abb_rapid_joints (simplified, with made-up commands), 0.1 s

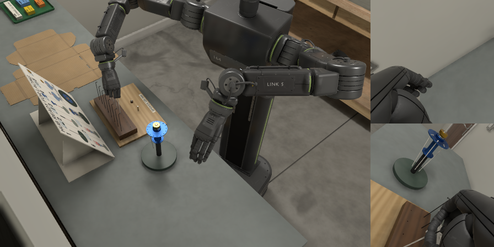R joints 111 90 -123 115 109 -49 -41, 416 -336 142, 0 0 -100, 57 82 0, 0, tips 15 32 91, 16 43 92, 5 37 60, -8 34 54, -18 33 49. L joints 129 43 -114 107 85 -68 64, 546 158 346, 0 0 -100, -100 0 0, 81, tips 13 10 103, 18 -89 104, 3 -90 105, -11 -90 102, -24 -88 86. Torso joints 784. Base. Camera 1070 479 1155, -52 -39 -76, -60 80 0
T_ROB_R: MoveAbsJ [111.4,90.1,-123.4,114.8,108.6,-48.6,-41.3], v10, fine, tool0;
T_ROB_R: g_MoveTo 0.0;
T_ROB_R: Set_thumb [14.6,32.4,90.6];
T_ROB_R: Set_index [16.0,42.8,91.7];
T_ROB_R: Set_middle [5.4,36.6,60.5];
T_ROB_R: Set_ring [-8.0,33.9,53.8];
T_ROB_R: Set_little [-17.7,33.1,48.7];
T_ROB_L: MoveAbsJ [129.4,43.2,-114.3,106.7,84.9,-67.9,64.2], v10, fine, tool0;
T_ROB_L: g_MoveTo 80.6;
T_ROB_L: Set_thumb [12.6,10.3,103.3];
T_ROB_L: Set_index [17.7,-89.0,104.3];
T_ROB_L: Set_middle [3.3,-89.5,105.2];
T_ROB_L: Set_ring [-10.5,-90.1,102.1];
T_ROB_L: Set_little [-23.7,-87.9,85.7];
Set_torso [783.7];
Set_base [0.0,0.0,0.0];

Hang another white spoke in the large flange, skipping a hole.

T_ROB_R: MoveAbsJ [112.4,90.5,-121.8,115.1,108.8,-50.9,-40.3], v80, fine, tool0;
T_ROB_R: Set_thumb [14.9,38.6,87.6];
T_ROB_R: Set_index [16.9,37.5,89.0];
T_ROB_R: Set_middle [5.4,36.6,57.5];
T_ROB_R: Set_ring [-8.1,33.6,51.8];
T_ROB_R: Set_little [-17.7,33.1,46.7];
Set_base [0.0,0.1,0.0];
